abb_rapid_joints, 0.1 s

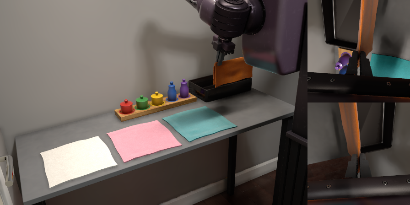R joints 109 60 -115 123 -69 -13 62, 461 -236 208, 31 0 -95, 95 -2 31, 5. L joints 109 2 -111 99 -69 -3 95, 465 -50 210, 31 0 -95, -95 2 -31, 4. Torso joints 793. Base. Camera -655 836 646, 83 -39 -41, -45 -89 -7
T_ROB_R: MoveAbsJ [109.2,60.2,-114.9,123.5,-69.2,-12.9,61.7], vmax, fine, tool0;
T_ROB_R: g_MoveTo 4.6;
T_ROB_L: MoveAbsJ [108.6,2.4,-110.8,98.9,-69.2,-2.5,94.7], vmax, fine, tool0;
T_ROB_L: g_MoveTo 4.4;
Set_torso [792.9];
Set_base [0.0,0.0,0.0];

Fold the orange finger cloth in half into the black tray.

T_ROB_R: MoveAbsJ [108.4,58.8,-114.6,120.4,-68.0,-13.8,60.0], vmax, fine, tool0;
T_ROB_R: g_MoveTo 4.7;
T_ROB_L: MoveAbsJ [108.3,2.0,-111.6,96.3,-68.2,-4.0,93.2], vmax, fine, tool0;
T_ROB_L: g_MoveTo 4.2;
Set_base [0.2,0.2,0.0];
